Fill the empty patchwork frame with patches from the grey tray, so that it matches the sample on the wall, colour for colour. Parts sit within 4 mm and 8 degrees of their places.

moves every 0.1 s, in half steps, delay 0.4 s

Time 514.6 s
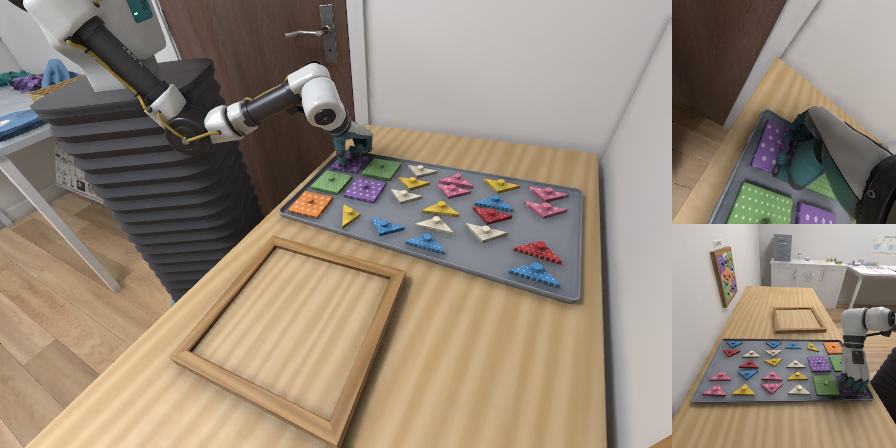C540 R499606435500600500556500583006t517530606i518558608m507544574r490540566l478539559e410568425

R494436466m500500498
R490444434t500501500r499501498
R486458407l500500499
R482476388
R479488383500498500500
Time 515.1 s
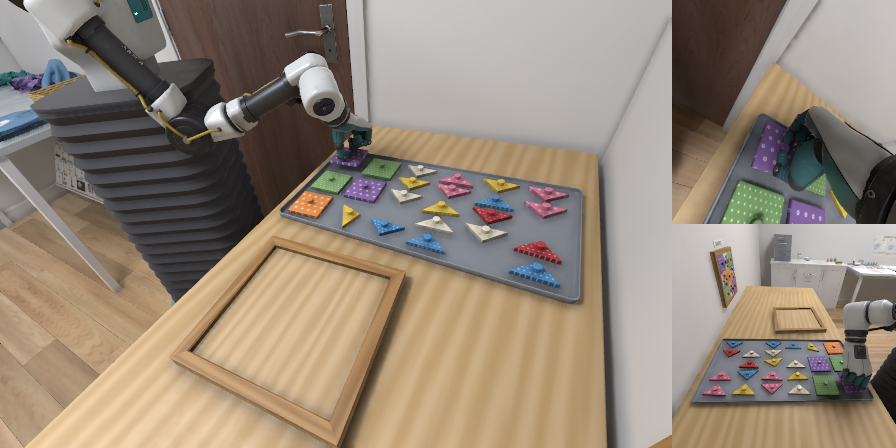C540 R498600434500600500556500583004t517532606i518558607m507544571r491540563l479540557e411567425

R475496387
R472496387
R469496387
R467496388500498500500
R463498390
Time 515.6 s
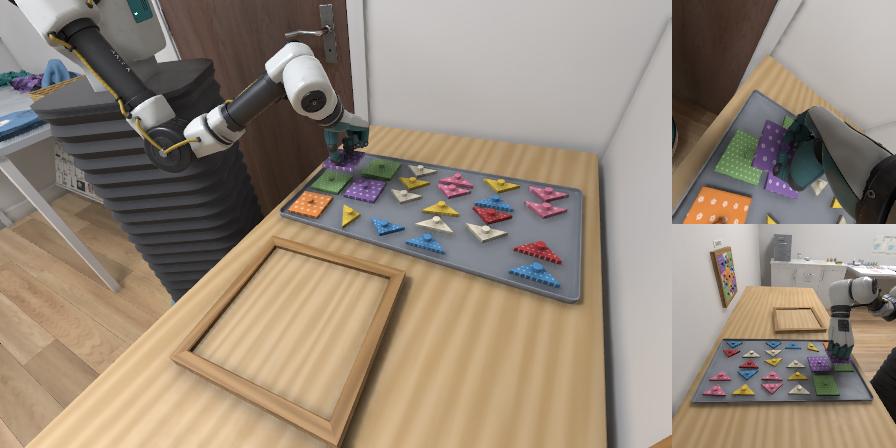C540 R495591411500600499556500583004t517532606i518558607m507544569r490541561l478540556e409566400

R460496393500498500500
R456496391
R453496391
R449496393500498500500
R448496397
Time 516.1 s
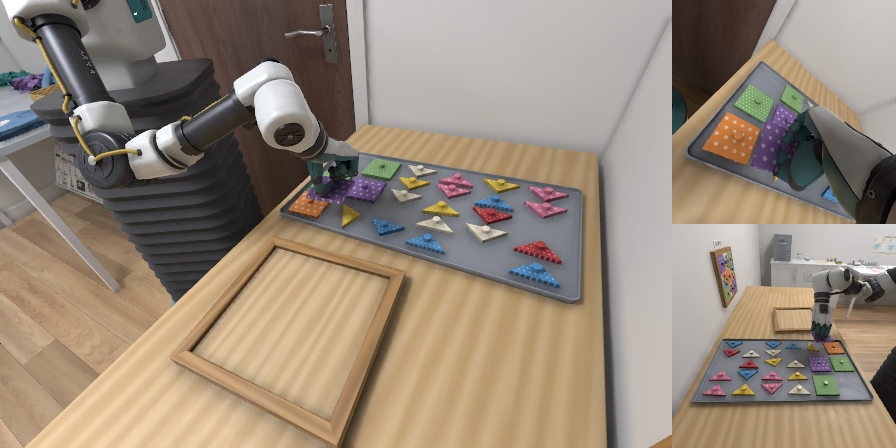C540 R488591382500600500555500584004t517532606i518558607m507544569r490541561l478540556e399556371

R445496397
R442498397
R439496397500498500500
R436496400
R434500405
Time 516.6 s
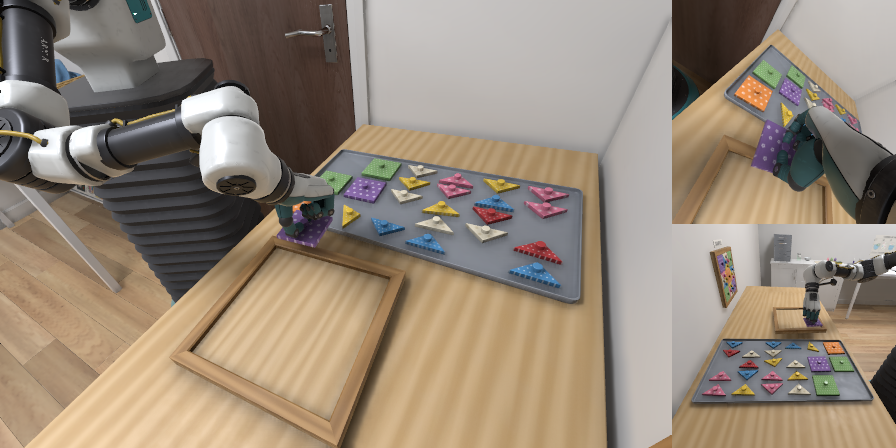C540 R476591354500600500554500584004t517532606i518558607m507544569r490541561l478540556e388539351

R432506407
R438518418499498501500
R448528434
R463536460
R479532482
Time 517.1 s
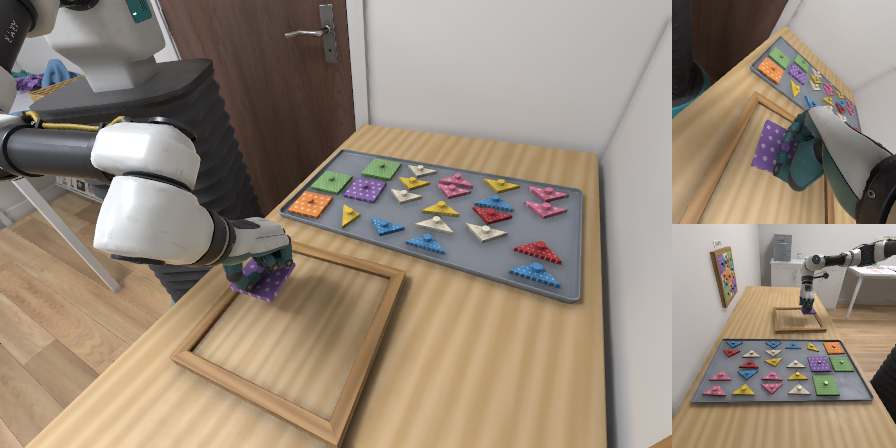C540 R461591328500600500553500585004t517532606i518558607m507544569r490541561l478540556e382523342

R490520496
hold
hold
hold
hold
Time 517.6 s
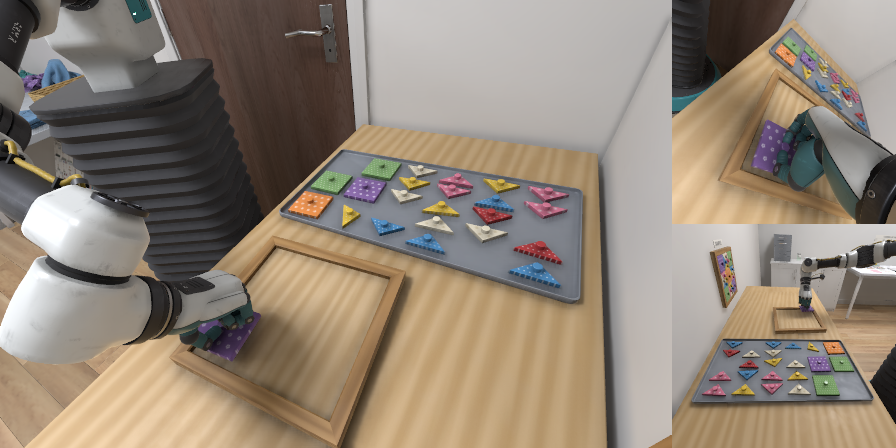C540 R450599313500600500552500585004t517532606i518558607m507544569r490541561l478540556e385526343

hold
R497494506
hold
hold
hold
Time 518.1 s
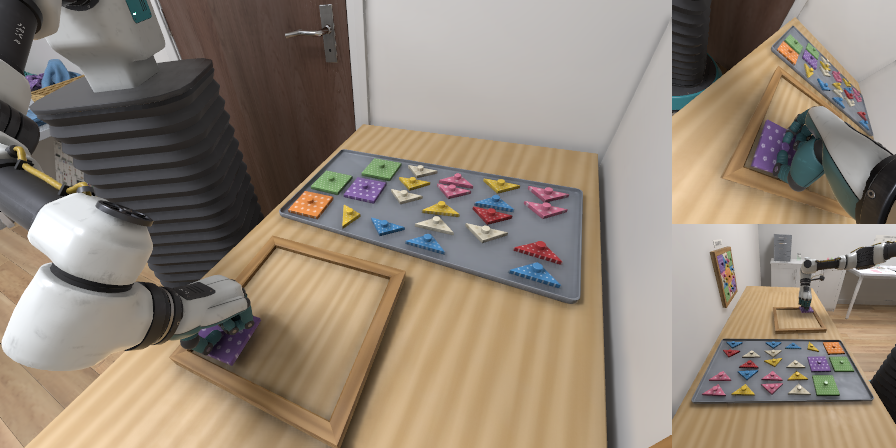C540 R449600313500600499552501585004t517532606i518558607m507544569r490541561l478540556e386527344

R499500504501504499500
R499504504501508499500
R497510503
R497510503
R497510503
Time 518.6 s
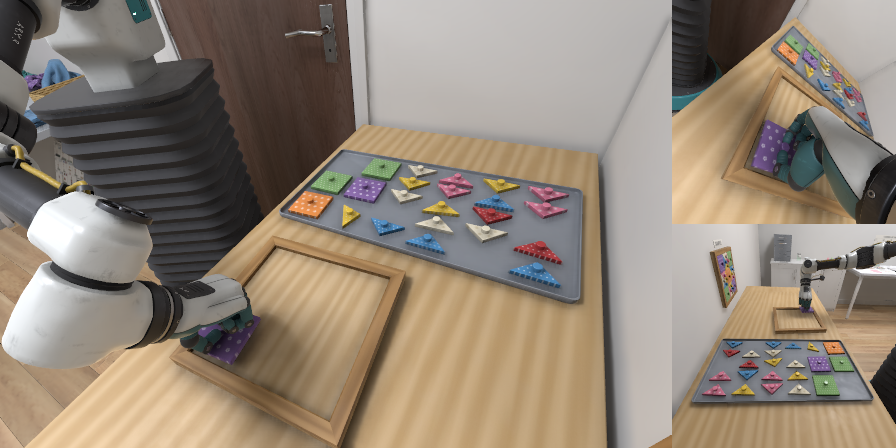C540 R449600313500600499552501585004t517532606i518558607m507544569r490541561l478540556e386527344

R496506501
R493502501
hold
hold
R497496503
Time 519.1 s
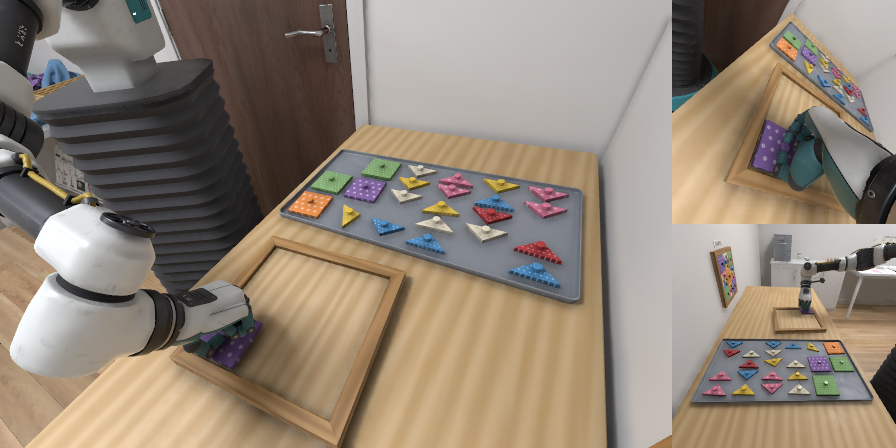C540 R449603313500600500555500583004t517532606i518558607m507544569r490541561l478540556e386528345

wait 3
Ri500499500
Rt500499500i500501500
Rt500496500i500503500
Rt500495501i500504500
Rt500498500
hold
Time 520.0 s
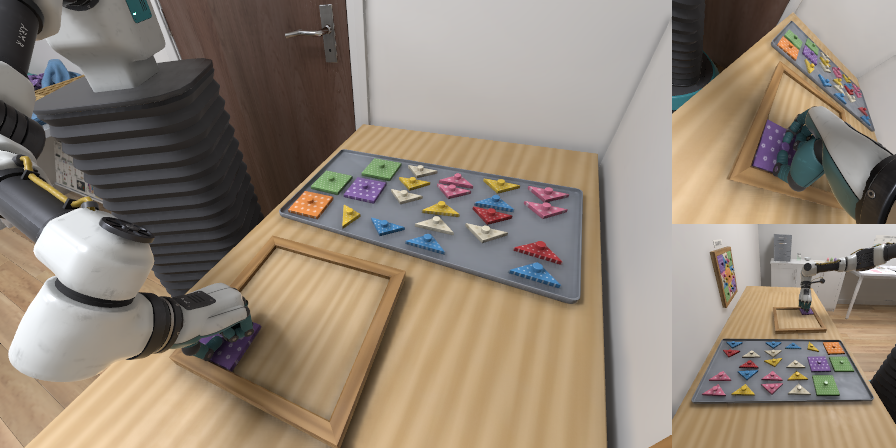C540 R448604313500600500555500583004t517532606i518558607m507544569r490541561l478540556e386529345

hold
Ri499502500
hold
R499492504
R499476504
R500456506m500500501r500500501l500500501
R511444517m500500503r500500502l500500502
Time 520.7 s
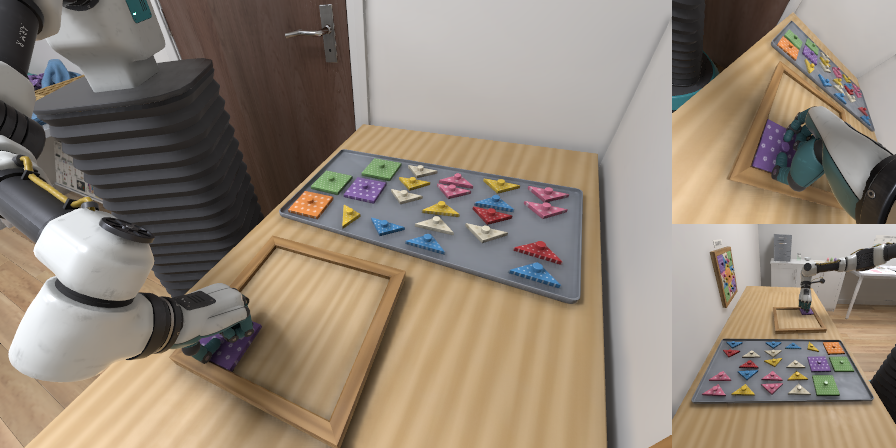C540 R448604313500600500555500583010t517529606i518563607m507544569r490541561l478540556e386529345

R525444537m500500504r500499503l501499502
R545454565r500499503l501499502
R559466585r500500502l500500502
R564482598500502500500
R565490602m499500501r500500501l500500501
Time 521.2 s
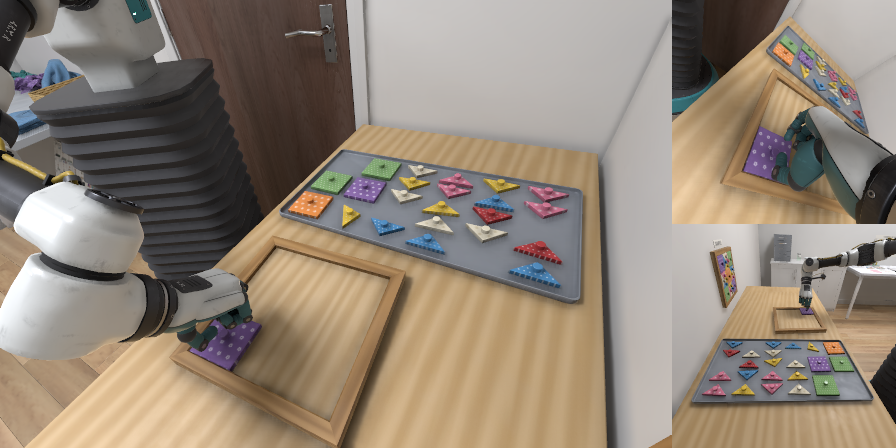C540 R450596314500600500555500583010t517529606i518564607m507543571r490541563l478540557e383523342

R561496603
R557496605
R551498607
R548498610
R544496615
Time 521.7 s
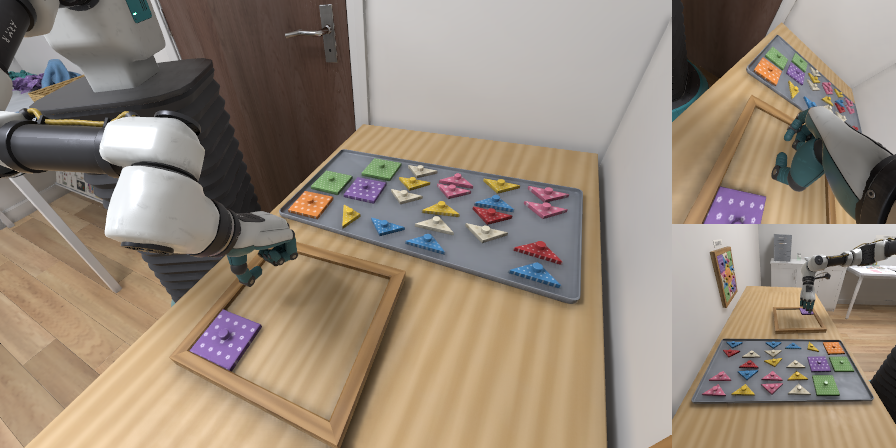C540 R465591336500600500556500583010t517529606i518565607m506543574r490540566l478539560e381524342

R541496615
R535496615
R530498617500502500500
R524498617
R521498620
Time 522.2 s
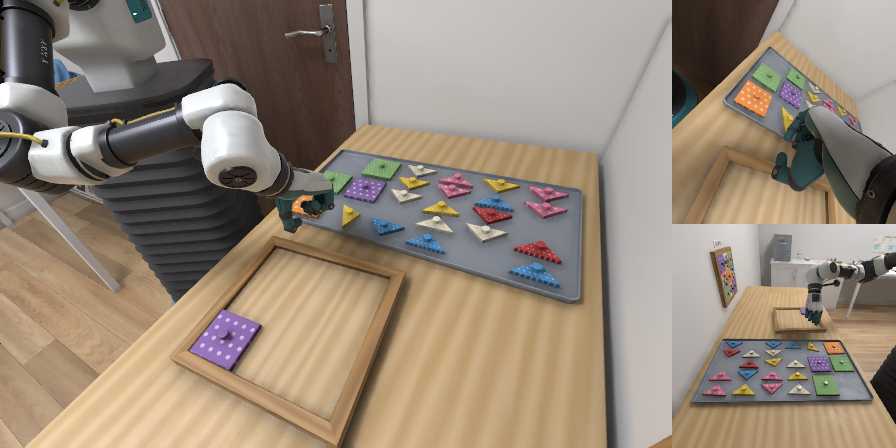C540 R478591364500600500556500583010t517529606i518565607m506543574r490540566l478539560e388541353

R516502617
R513506617
R507520606
R504532586
R500538557
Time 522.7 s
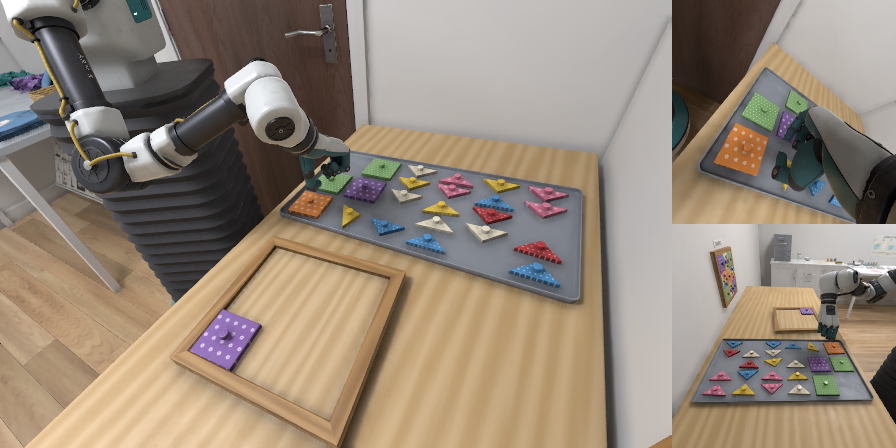C540 R485591393500600500557500582010t517529606i518565607m506543574r490540566l478539560e396560375

R497536531
R497522511
hold
R499498501
hold
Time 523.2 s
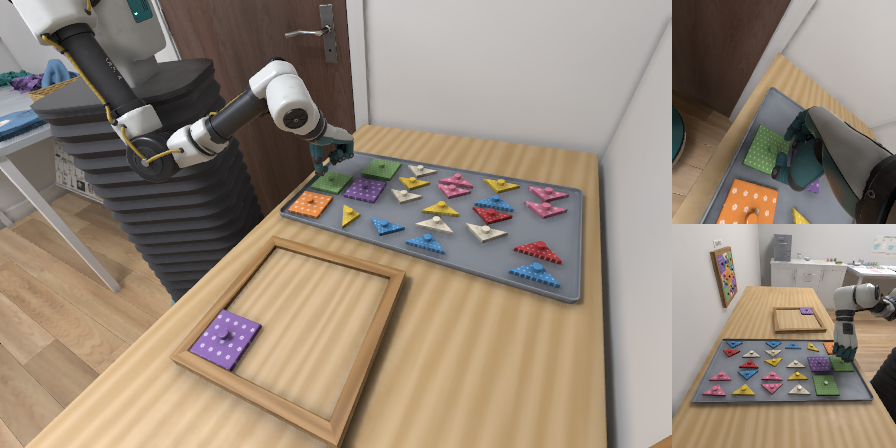C540 R487598414500600500557500582010t517529606i518565607m506543574r490540566l478539560e400570402

hold
hold
hold
R499498501
R499498499
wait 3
R499510504
R499524504
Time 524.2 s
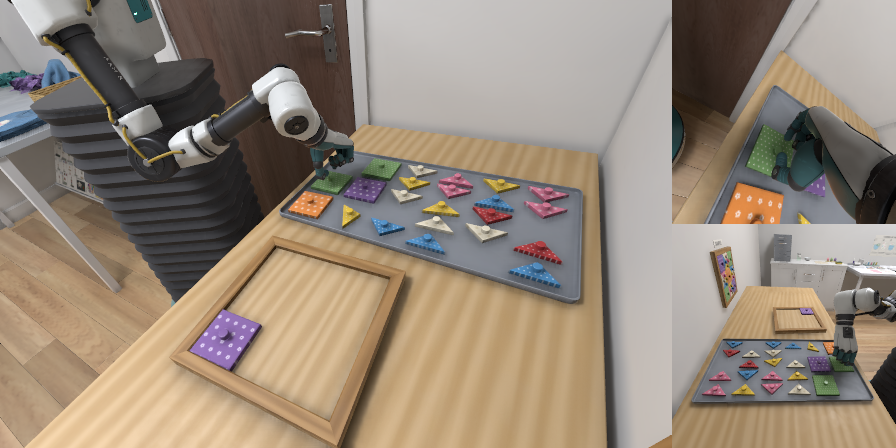C540 R487601414500600500557500582010t517529606i518565607m506543574r490540566l478539560e400571403

R497528503
R499520501
R499510501
hold
hold
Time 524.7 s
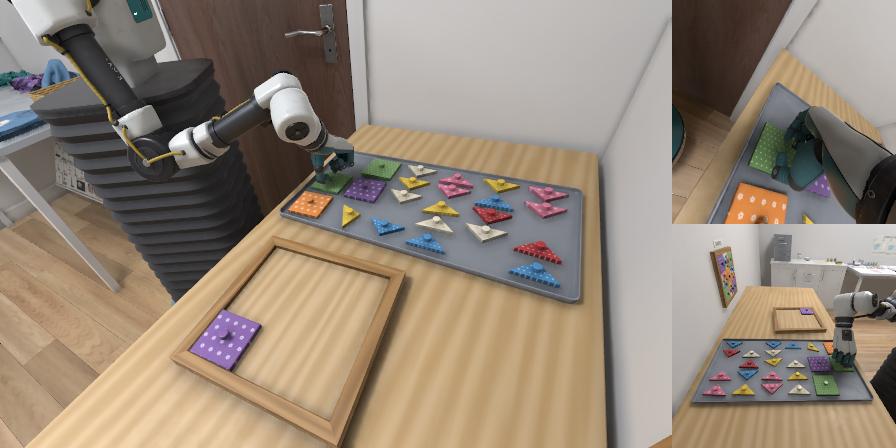C540 R487604415500600500557500582010t517529606i518565607m506543574r490540566l478539560e399571404

Rt500505500i500496500
hold
Ri500496500
Rt500497500i500496500
Ri500495500
hold
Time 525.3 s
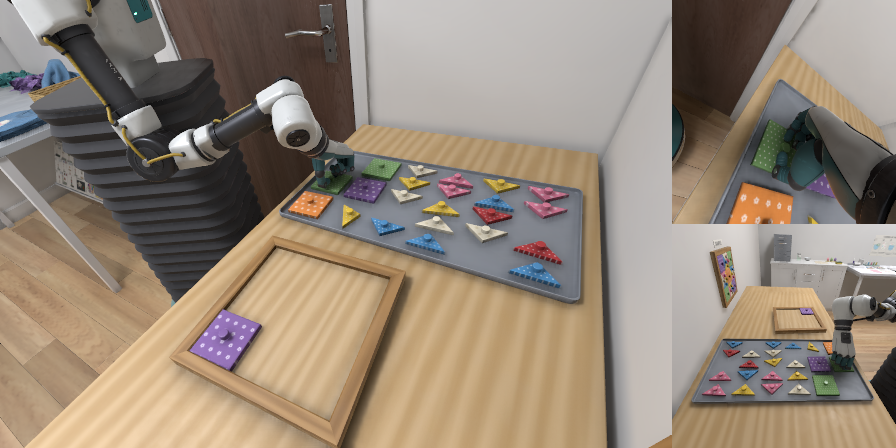C540 R487606415500600500557500582007t517531606i518563607m506543574r490540566l478539560e398571404

Rt500501500i500500499
Rt500502499i500500499m500500498r500500498l501500498
Rt500503499i500499499m500500497r500500497
Rl501500498
R499486501m500500497r500501498l500501498
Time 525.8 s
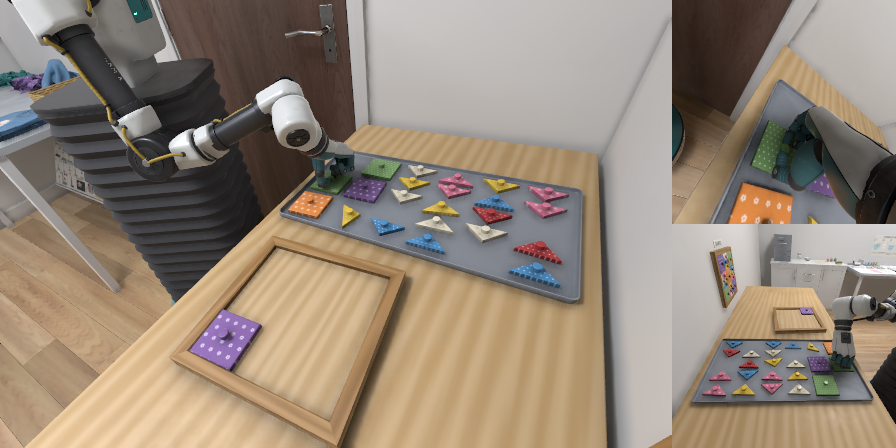C540 R487606415500600500557500582006t517530606i518558607m506543574r490540566l478539560e398571404

R499466501r500501498
R497446494i500498500
R493436479
R484440453
R475452426500498500500
R466468404500496500500
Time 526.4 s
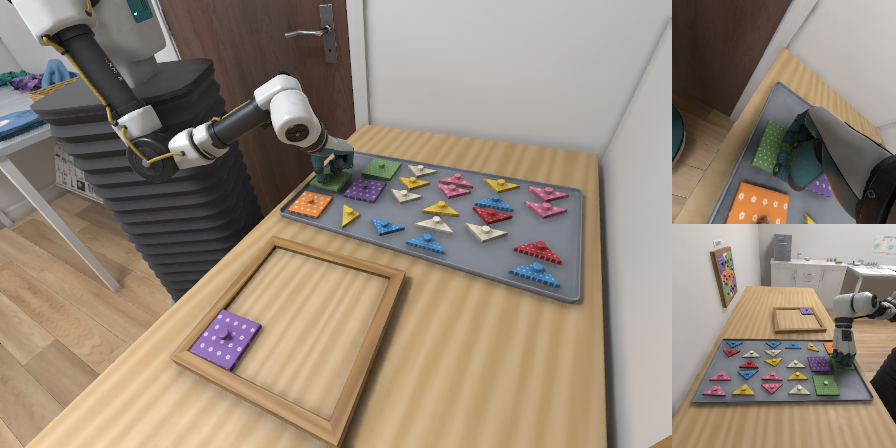C540 R487603414500600500557500582004t517532606i518558607m506543570r490541562l479540556e399571404

R465482394
R463492393501496501500
R463496390
R463496390500496500500
R465496391500496500500
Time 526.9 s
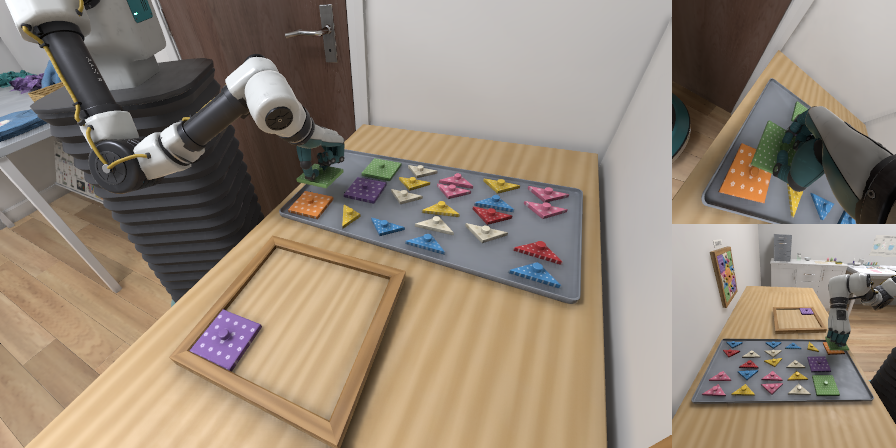C540 R481591398500600499555500583004t517532606i518558608m506543569r490541562l479540556e395565383

R465498391500496500500
R465504394500496500500
R466512401
R470524414500498500500
R479532439500498500500t500501500i500497498
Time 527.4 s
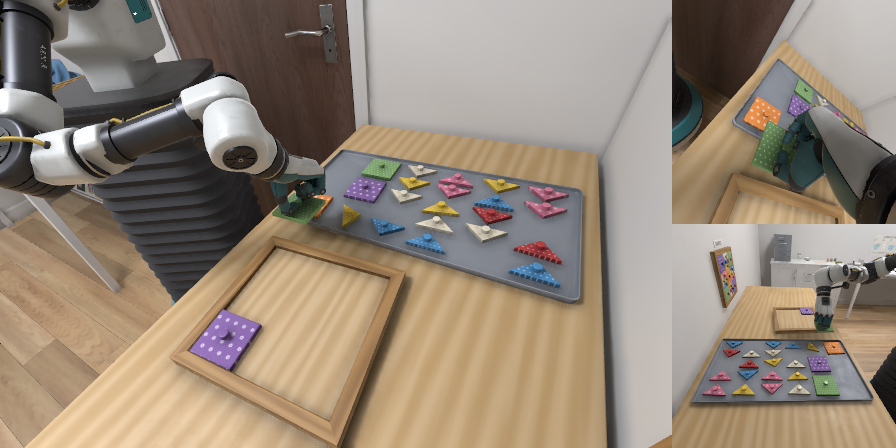C540 R472591370500600500552500585004t517532606i518558608m506543569r490541562l479540556e384544354

R486536463
R493528484
hold
hold
hold
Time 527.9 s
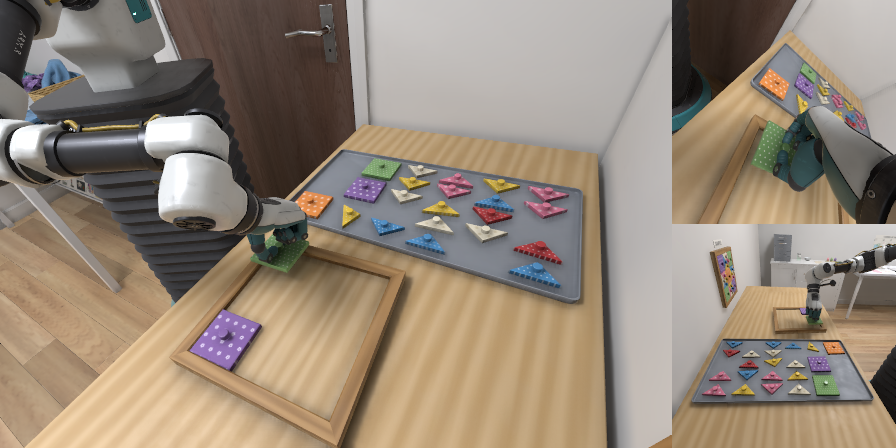C540 R466597348500600500550500586004t517532606i518558607m506543569r490541562l479540556e381531346

hold
R500500503500498500500
R499506504500496500500
R499512504500496500500
R499514504
R499510504
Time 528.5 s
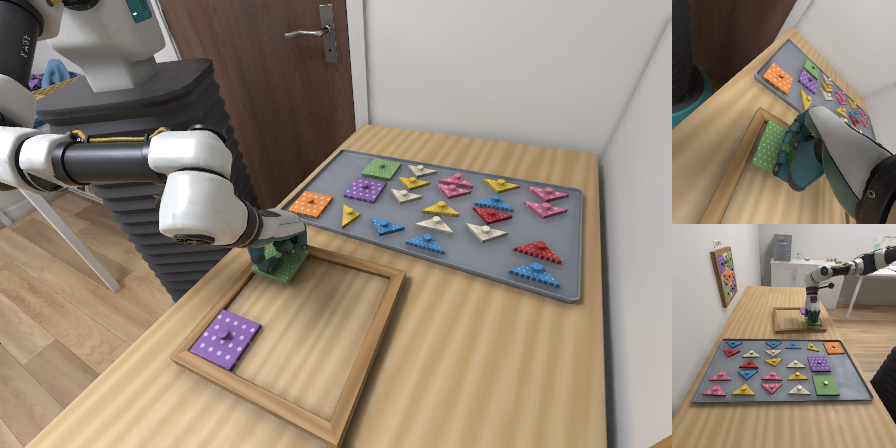C540 R465600347500600500550500586003t517532606i518558607m506543569r490541562l479540556e381534347

R499506504
R497502506
R497500506
R497498506
hold
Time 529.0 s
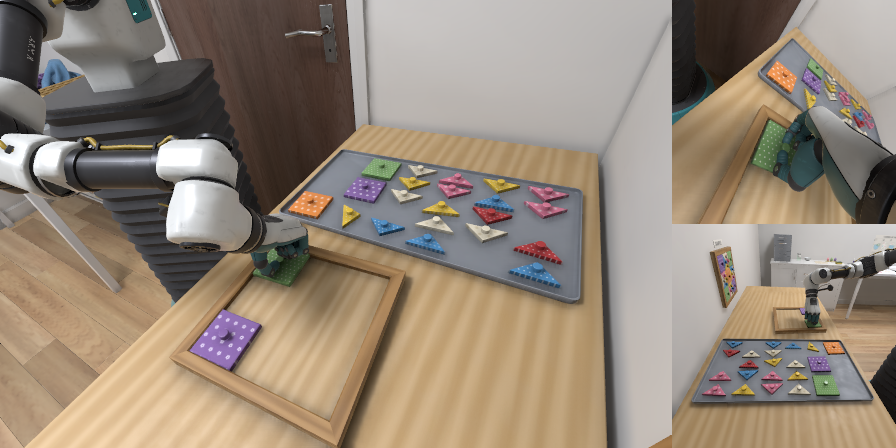C540 R465603347500600500548500587003t517532606i518558607m506543569r490541562l479540556e383537349

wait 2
Ri500499500
Ri500499500
Rt500498500i500502500
Rt500495500i500504500
Ri500504500
Ri499503500
Rt500501500i499502500
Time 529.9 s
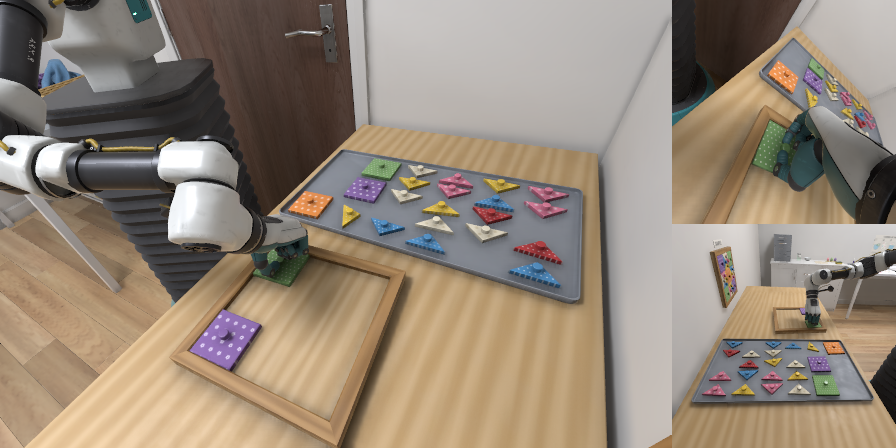C540 R465604348500600500549500587003t517532606i518558607m506543569r490541562l479540556e382537349

hold
Rt500501500
hold
R499486501
R499468501
R506452508499504499500i500502500m500500502r500500501l500500501
R517444525500510500500r500500502l500500502
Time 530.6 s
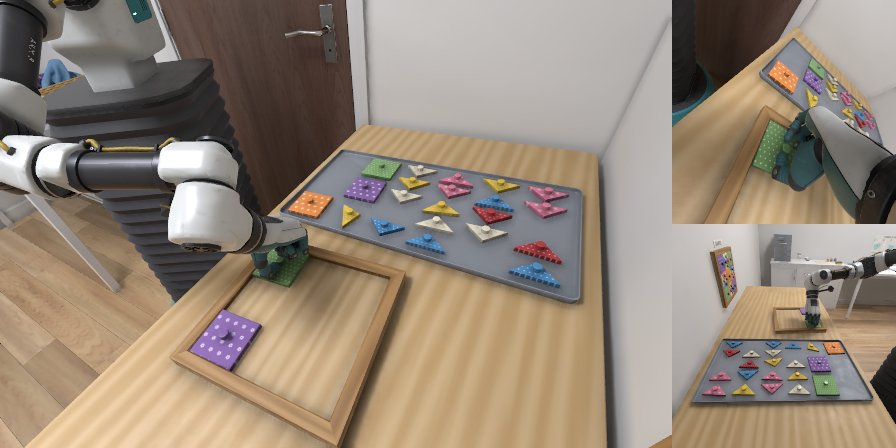C540 R465604348500600500548500587009t517529606i518563607m506543569r490541562l479540556e382538349

R533448547500518500500m500500502l500499502
R549460569500528500500m500500502r500500502l500500502
R561476583500536500500m500500502r500500502
R565488591500540500500m500500502l501500501
R566494589500540500500r500499501
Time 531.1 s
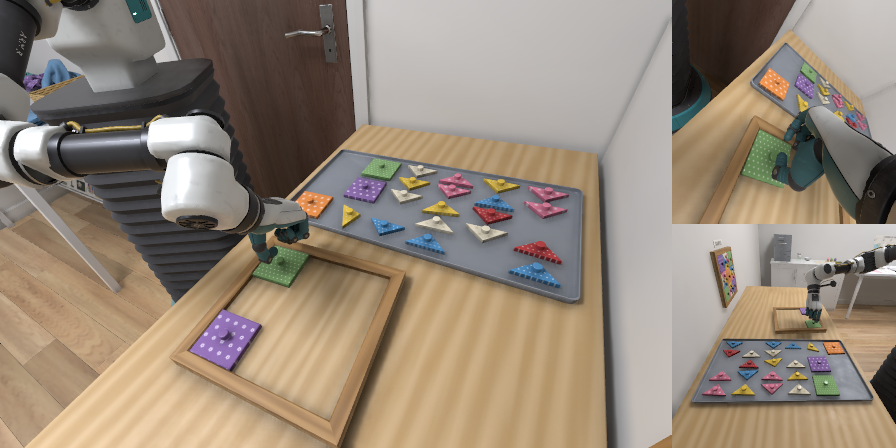C540 R467595351500600500552500585010t517529606i518565607m506543571r490541563l478540558e381532346

R568496591499540499500
R566496589499540499500
R564498589499542499500
R564500589500540500500
R564506589500540500500
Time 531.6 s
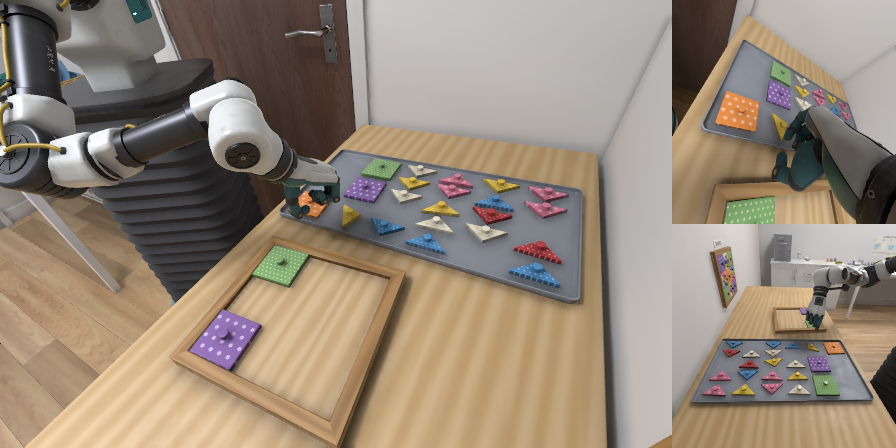C540 R482591371499600500576500565010t517529606i518565607m506543574r490540566l479539559e385547357

R559516582497536500500
R552530572497532500500
R537538554497522500500
R520540531
R506530514
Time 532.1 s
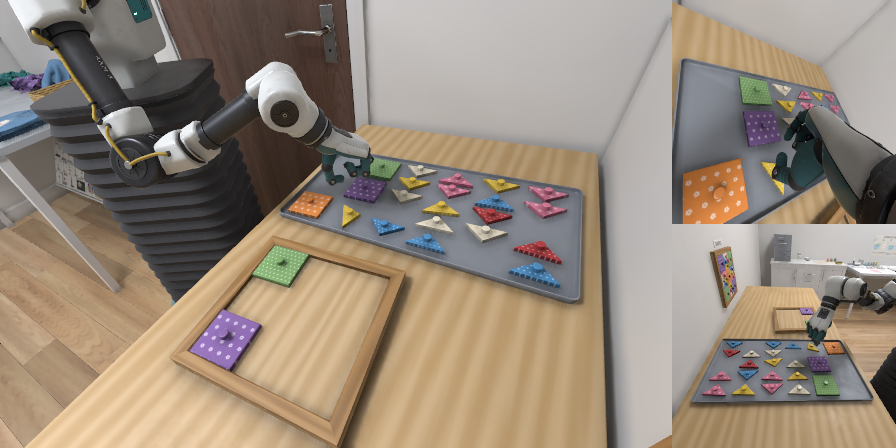C540 R499592393500600501594500534010t517529606i518565607m506543574r490540566l479539559e401566390

R500516506
hold
R499498501
hold
R499498501
